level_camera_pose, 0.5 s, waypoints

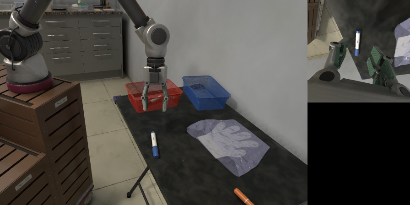R 30 418 681, 5 97 -25, 99 -8 -12, 58. Camera 562, 3 51 86, 100 -6 0
R507605420505597475599492488058

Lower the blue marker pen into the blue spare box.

R509626405505589454600498508058
